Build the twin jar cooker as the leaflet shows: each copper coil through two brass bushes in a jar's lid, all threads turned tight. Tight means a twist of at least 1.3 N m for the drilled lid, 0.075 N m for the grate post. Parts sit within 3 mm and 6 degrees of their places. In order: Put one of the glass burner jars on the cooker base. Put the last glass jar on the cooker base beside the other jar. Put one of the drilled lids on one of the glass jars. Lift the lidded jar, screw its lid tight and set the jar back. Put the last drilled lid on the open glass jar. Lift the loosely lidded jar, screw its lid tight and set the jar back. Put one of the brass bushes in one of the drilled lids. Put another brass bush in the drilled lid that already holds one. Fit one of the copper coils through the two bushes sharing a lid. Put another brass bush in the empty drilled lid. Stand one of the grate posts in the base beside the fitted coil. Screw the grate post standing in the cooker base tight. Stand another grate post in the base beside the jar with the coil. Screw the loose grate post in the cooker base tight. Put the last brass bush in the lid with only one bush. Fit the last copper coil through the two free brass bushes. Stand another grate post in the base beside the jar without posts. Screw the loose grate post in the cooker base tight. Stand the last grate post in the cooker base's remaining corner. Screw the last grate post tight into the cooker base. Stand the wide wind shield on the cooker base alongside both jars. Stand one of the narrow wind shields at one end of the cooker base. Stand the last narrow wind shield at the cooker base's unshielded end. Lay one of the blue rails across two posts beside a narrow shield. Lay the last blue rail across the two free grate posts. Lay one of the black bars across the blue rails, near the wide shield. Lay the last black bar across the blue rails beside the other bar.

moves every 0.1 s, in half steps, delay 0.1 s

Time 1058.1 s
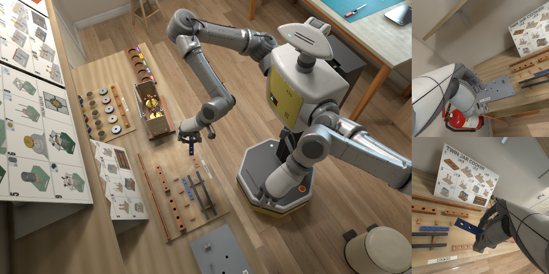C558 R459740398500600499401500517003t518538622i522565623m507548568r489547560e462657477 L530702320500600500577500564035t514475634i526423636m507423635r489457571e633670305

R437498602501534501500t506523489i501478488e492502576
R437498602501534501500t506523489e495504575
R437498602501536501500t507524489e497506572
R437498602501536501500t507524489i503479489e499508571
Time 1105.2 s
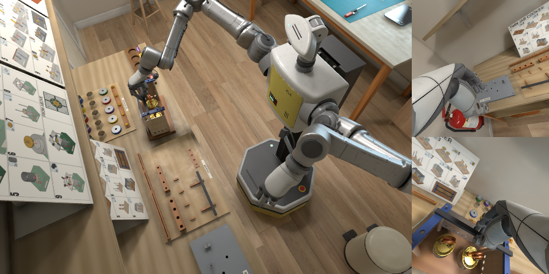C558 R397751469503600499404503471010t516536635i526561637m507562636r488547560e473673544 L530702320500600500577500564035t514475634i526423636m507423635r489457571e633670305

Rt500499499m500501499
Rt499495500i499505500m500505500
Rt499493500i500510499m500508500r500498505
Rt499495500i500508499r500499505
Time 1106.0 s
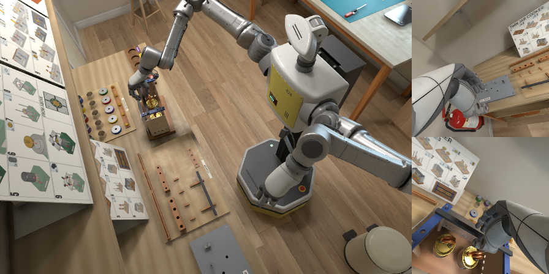C558 R397750469504600499404503472025t515530635i526571636m507571636r489545568e473673544 L530702320500600500577500564035t514475634i526423636m507423635r489457571e633670305

Rr500499502
R502492500
R502480500
R502468502
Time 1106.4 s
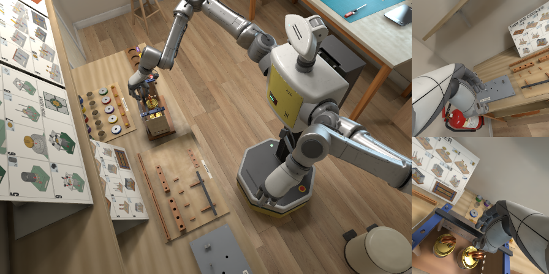C558 R397750469504600499404503472025t515530635i526571636m507571636r489543571e473672544 L530702320500600500577500564035t514475634i526423636m507423635r489457571e633670305

R502460502e506482497
R502466500
R502480500
hold
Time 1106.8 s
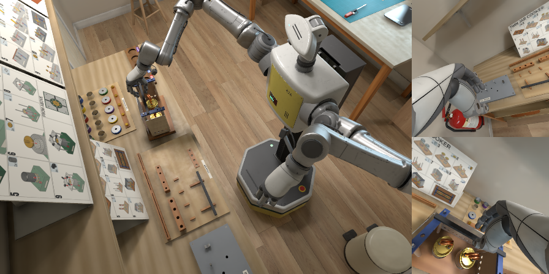C558 R397743469503600499404503471025t515530635i526570636m507571636r489543571e475670544 L530702320500600500577500564035t514475634i526423636m507423635r489457571e633670305

hold
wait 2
R504498501
R504498499
hold
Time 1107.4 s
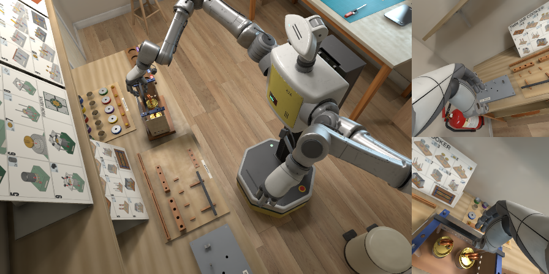C558 R397743469504600499404503472025t515530635i526570636m507571636r489543571e475670544 L530702320500600500577500564035t514475634i526423636m507423635r489457571e633670305

R504498501
hold
hold
R514492482t500499500i500501500m500501500
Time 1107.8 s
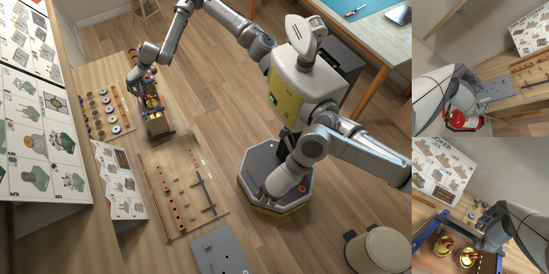C558 R397743469504600499404503471025t515530635i526570636m507571636r489543571e475670545 L530702320500600500577500564035t514475634i526423636m507423635r489457571e633670305

R527484461i500502500m500502500
R545476435500498500500t500499500
R557472421e486478466
R564472409500498500500e482472453
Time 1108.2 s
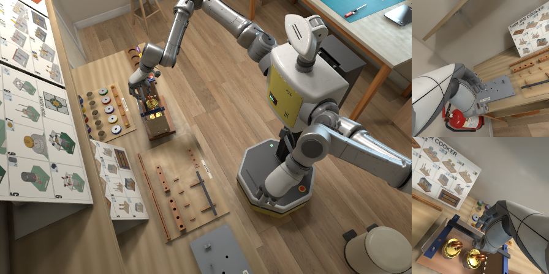C558 R405739457503600499404503471027t515529635i526572636m507573636r489543571e473667540 L530702320500600500577500564035t514475634i526423636m507423635r489457571e633670305

R564476408500498500500e479474447
R565482406500496502500e477476441
R567490406
R567494404500496500500
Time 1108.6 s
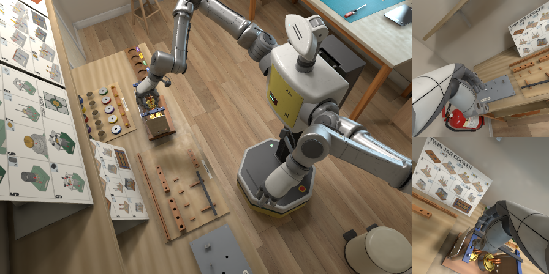C558 R416736440502600499405502469028t515529635i526572636m507573636r489543571e470663533 L530702320500600500577500564035t514475634i526423636m507423635r489457571e633670305

R567496404
R567498406500498500500e479478415
R567500406500498500500e484476409
R567498406500496502500e486480405
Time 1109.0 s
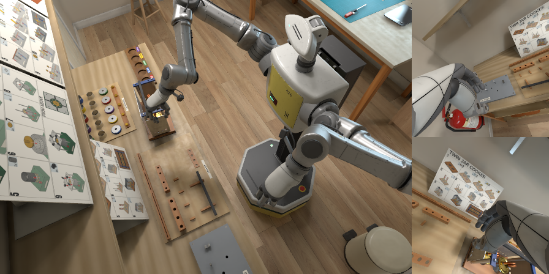C558 R431736418502600500405502468028t515529635i526572636m507573636r489543571e465658512 L530702320500600500577500564035t514475634i526423636m507423635r489457571e633670305

R567498406e488486404
R566498408500496500500e493486400
R564500408e497488397
R564504408500498500500e501494395
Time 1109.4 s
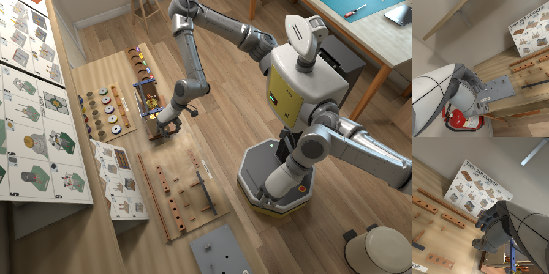C558 R443736400502600500406502466028t515529635i526572636m507573636r489543571e463655497 L530702319500600500577500564035t514475634i526423636m507423635r489457571e633670305

R566514410500498502500e504502394
R564530413500496502500e504514394
R557548419e501526397
R549568430e498542403
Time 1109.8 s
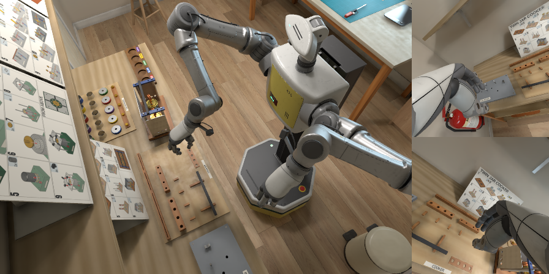C558 R456740381501600501407501464028t515529635i526572636m507573636r489543571e464654476 L530702319500600500577500564035t514475634i526423636m507423635r489457571e633670305

R544582439498498500500e497554411
R537592450e496564419
R534598456498498502500
R531600460
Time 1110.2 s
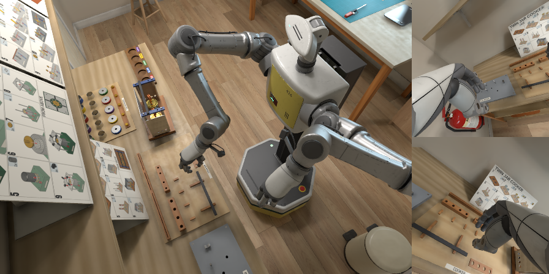C558 R465760367501600501407501463028t515529635i526572636m507573636r489543571e464668453 L530702319500600500577500564035t514475634i526423636m507423635r489457571e633670305

R531600460
R529598461498498500500e508578435
R527590465
R522570473
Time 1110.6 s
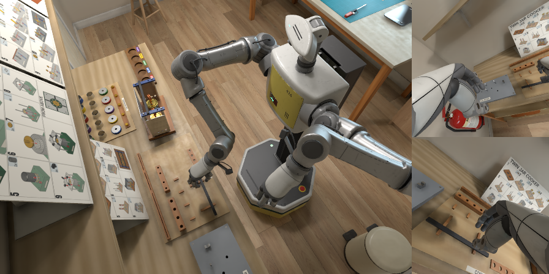C558 R471778359501600501407501462028t515529635i526572636m507573636r489543571e465680442 L530702319500600500577500564035t514475634i526423636m507423635r489457571e633670305

R514546484
R505522495
hold
hold
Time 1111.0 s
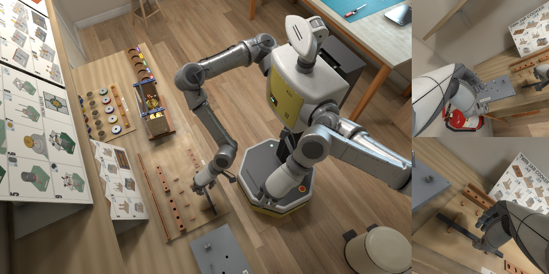C558 R473787356500600500407501462028t515529635i526572636m507573636r489543571e466689436 L530702319500600500577500564035t514475634i526423636m507423635r489457571e632670305

hold
hold
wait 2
R499498504
hold
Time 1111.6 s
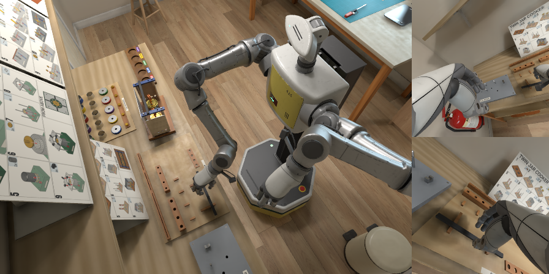C558 R473787356500600500407500462028t515529635i526572636m507573636r489543571e466689436 L530702319500600500577500564035t514475634i526423636m507423635r489457571e632670305

hold
hold
R500510502500498502500
R500522502
R500530502
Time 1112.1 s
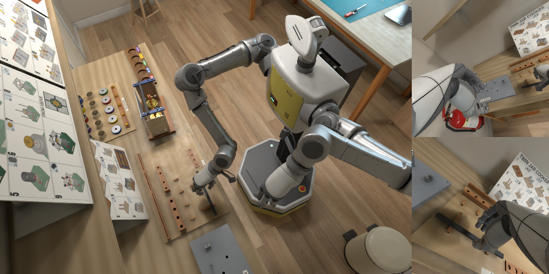C558 R473788356500600500408500462028t515529635i526572636m507573636r489543571e466690436 L530702319500600500577500564035t514475634i526423636m507423635r489457571e632670305

R500530502e504524488
R502528502e506520487
R502522502
R501512504
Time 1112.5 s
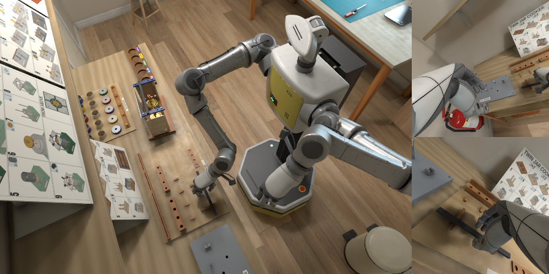C558 R472794356500600500408500461028t515529635i526572636m507573636r489543571e466694435 L530702319500600500577500564035t514475634i526423636m507423635r489457571e633670305

hold
hold
hold
Rt501503500i500497500m500498500
Rt501506500i500494500m500495500
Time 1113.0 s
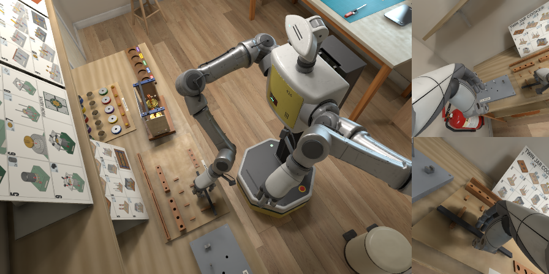C558 R472796356500600500408500462028t515529635i526572636m507573636r489543571e466695435 L530702320500600500577500564035t514475634i526423636m507423635r489457571e633670305

Rt501506500i500494500m500495500
Rt501505500i500493500m500494500
Rt501505500i500494500m500494500
Rt501505500i500493500m500494500
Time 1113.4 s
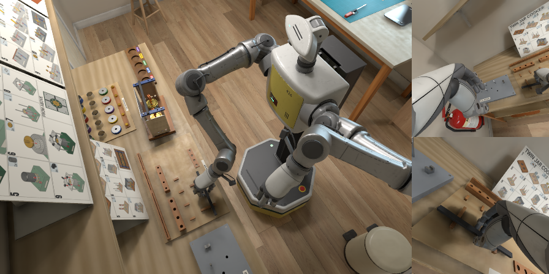C558 R472796356500600500408500462013t516536635i526564636m507566636r489543571e466695435 L530702319500600500577500564035t514475634i526423636m507423635r489457571e633670305

Rt501505500i500498500m500494500
Rt500502499i499496499m500499499
R502500502t501509497i499494498m500497498r500500499
Rt502515494i498490496m500494496r500500497
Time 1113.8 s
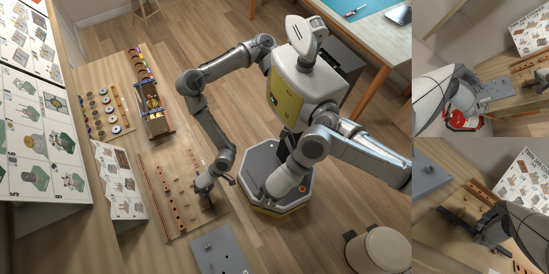C558 R472795356500600500408500462009t516537635i526562637m507563636r489543571e466695435 L530702319500600500577500564035t514475634i526423636m507423635r489457571e633670305

Rt502519493i498489496m500492496r500500497
Rt502518494r500500497
Rt502518494m499493497r500500497
Rt502517494r500500497
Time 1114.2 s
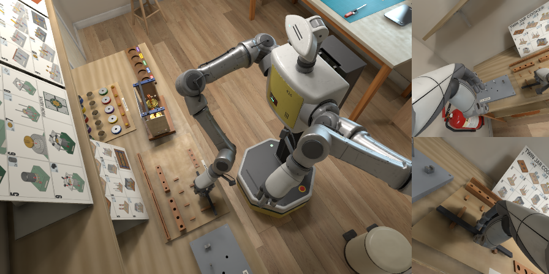C558 R472796356500600500408500462007t517539634i526562636m507562635r489544567e466696434 L530702319500600500577500564035t514475634i526423636m507423635r489457571e633670305

Rt502517494r500500497
R502496502t502518494r500501497
R502490502t502518494r500501497
R500482502t502517494r500501497
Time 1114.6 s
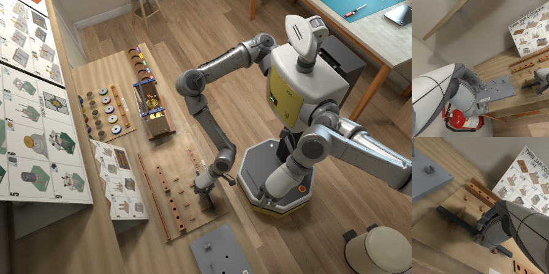C558 R473795356500600500408500462007t517539634i526561636m507562635r489544563e466695435 L530702319500600500577500564035t514475634i526423636m507423635r489457571e633670305

R500470502t502517494r500501498
R502462502t502517494r500501499
R502460502t502517494r500502499
R502466502t502517494
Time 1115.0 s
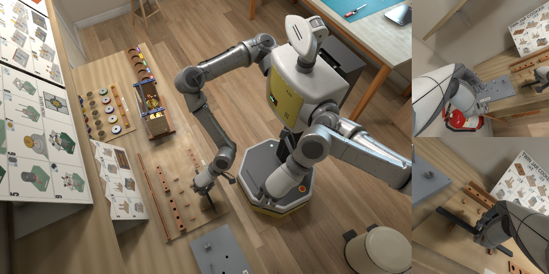C558 R472789356500600500408500462007t517539634i526561636m507562635r489546561e466691436 L530702319500600500577500564035t514475634i526423636m507423635r489457571e633670305

Rt502517494
R500490502t502517494
Rt502517494
Rt502517494
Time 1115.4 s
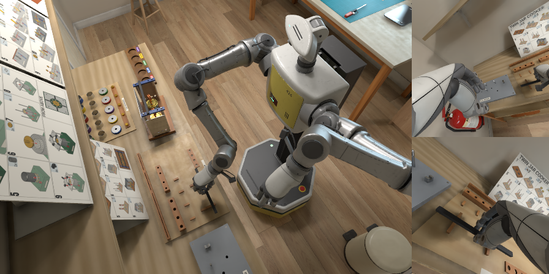C558 R472787356500600500408500462007t517539634i526561636m507562635r489547560e466689436 L530702319500600500577500564035t514475634i526423636m507423635r489457571e633670305

R501494504t502517494
R493476509t502517494e501482504
R482454518t502517494e495464520
R468428526500502500500t502517494e491446537
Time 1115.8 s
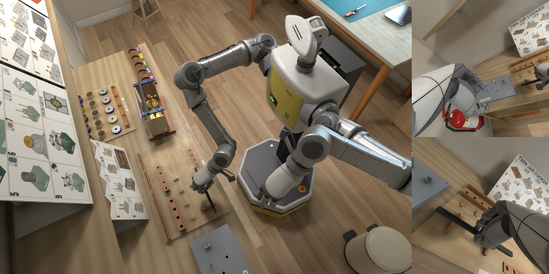C558 R470783357500600500408500461007t517539634i526561636m507562635r489547560e465685439 L530702319500600500577500564035t514475634i526423636m507423635r489457571e633670305

R461408533t502517494e490436549
R457398535t502517494e493430558
R455394537t502517494e496430560
R455394537t502517494e500432563
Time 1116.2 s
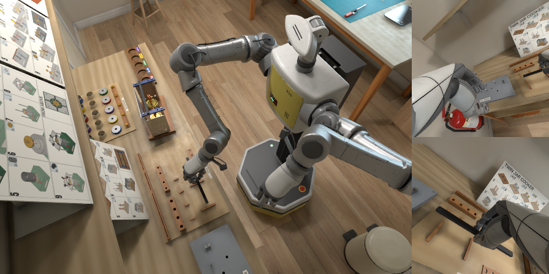C558 R462764363500600500407500462007t517539634i526561636m507562635r489547560e464672450 L530702320500600500577500564035t514475634i526423636m507423635r489457571e633670305

R453394538t502517494e502436565
R448402546500502500500t502517494e501444569
R440412557t501517494e498454574
R433430568t501517494e495468582
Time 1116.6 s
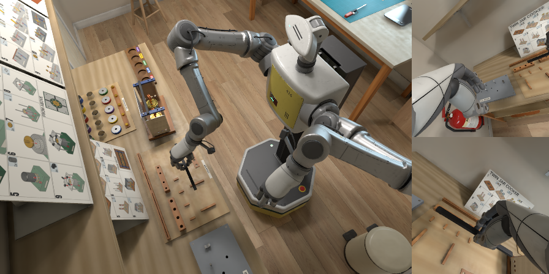C558 R451744372500600500407500463007t517539634i526561636m507562635r489547560e464660466 L530702319500600500577500564035t514475634i526423636m507423635r489457571e633669305

R429446578500502498500t501517494e493480586
R426468585t501517494e491492588
R428482591500502500500t501517494e489502587
R429494596500502500500t501517494e490510590
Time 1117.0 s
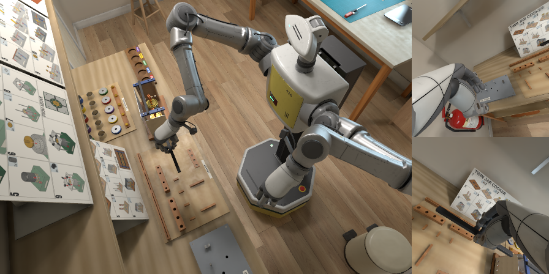C558 R438737386501600500407501464007t517539634i526561636m507562635r489547560e462657480 L530702320500600500577500564035t514475634i526423636m507423635r489457571e633670305

R435496598t501517494e494512590
R440496603500502500500t501517494e500512591
R446496606500502500500t501517494i497489496e506512594
R451498611t501517494e510512592
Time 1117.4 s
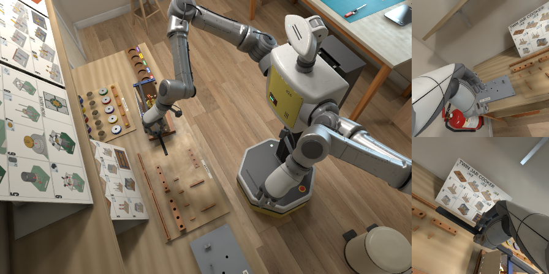C558 R423737409501600499406500465007t517539634i526561636m507562635r489547560e462659504 L530702320500600500577500564035t514475634i526423636m507423635r489457571e633670306

R457498611500502500500t501517494e516512593
R463498612t501517494e522512594
R467500615500502498500t501517494e527516590
R471502615500502498500t501517494e531518589
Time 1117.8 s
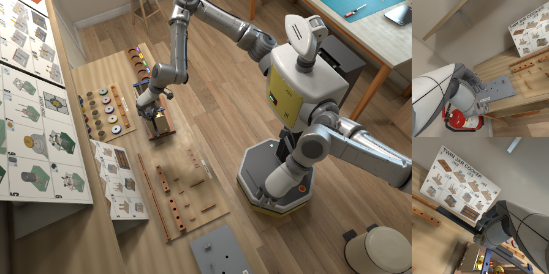C558 R415737432501600499406501466007t517539634i526562636m507562635r489547560e466662524 L530702320500600500577500564035t514475634i526423636m507423635r489457571e633669306

R475508616t501517494e533522585
R479512614500502500500t501517494e536524581
R485518615t501517494e538524578
R490522612500502500500t501517494e541526572
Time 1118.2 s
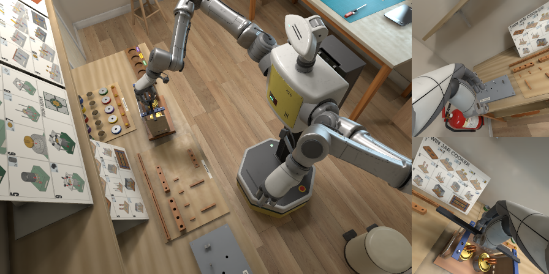C558 R410740456502600499406501467007t517539634i526562636m507562635r489547560e474667542 L530702320500600500577500564035t514475634i526423636m507423635r489457571e633669306

R491520602500502500500t501517494e538524561
R494516580t501517494e532518547
R495510554500502498500t501517494
R499504526t501517494
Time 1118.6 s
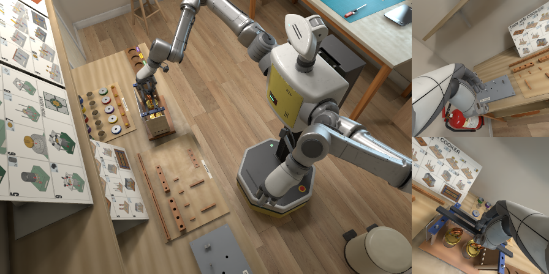C558 R408744472502600498405502468007t517539634i526562636m507562635r489547560e482671553 L530702320500600500577500564035t514475634i526423636m507423635r489457571e633670305

Rt501517494
Rt501517494
Rt501517494m500494497
R504496501t501517494
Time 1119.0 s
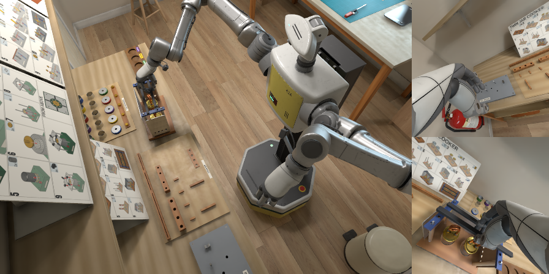C558 R408744473503600499405502468007t517539634i526562636m507562635r489547560e482671553 L529702320500600500577500564035t514475634i526423636m507423635r489457571e633670305

Rt501517494
R504498501t501517494
R504498499t501517494
Rt500517494
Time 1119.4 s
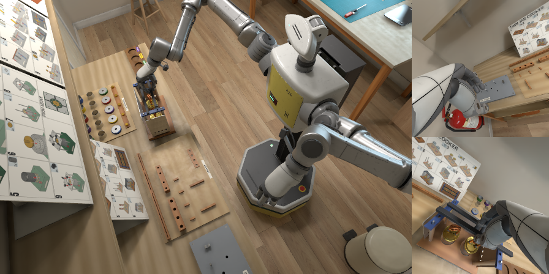C558 R408744473503600499405502468007t517539634i526562636m507562635r489547560e482671553 L530702320500600500577500564035t514475634i526423636m507423635r489457571e633670305

R504496501t500517494
Rt500517494
Rt500517494
R502500500498500502500t500517494
R504506501t500517494
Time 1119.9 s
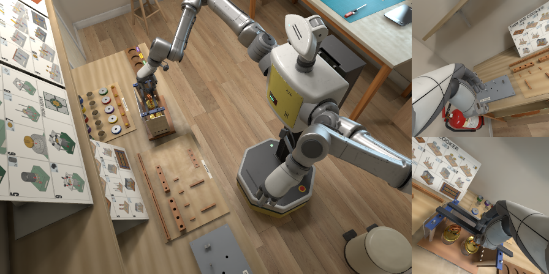C558 R408744473502600499405502468007t517539634i526562636m507562635r489547560e482671553 L530702320500600500577500564035t514475634i526423636m507423635r489457571e633670305

R504512502t500517494
R504514502t500517494
R502512502t500517494
R500506500t500517494
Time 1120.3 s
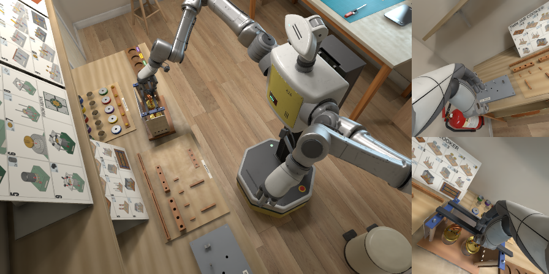C558 R409747473502600498405501468007t517539634i526562636m507562635r489547560e482672554 L530702320500600500577500564035t514475634i526423636m507423635r489457571e633670305

Rt500517494
R504498499t500517494
R506500499t500517494
Rt500517494
